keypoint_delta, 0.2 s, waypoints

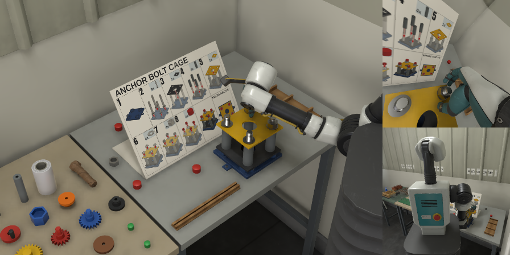R 164 1092 1344, 0 100 1, 0 -1 100, 51, tips 13 13 124, 24 79 125, 6 78 125, -10 40 62, -21 39 57. Base. Camera 1237, -1 66 75, 100 2 0

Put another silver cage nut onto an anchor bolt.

R500500500500500504500500495t502502500i500499500m500501500r500500502l500500503 B500500500
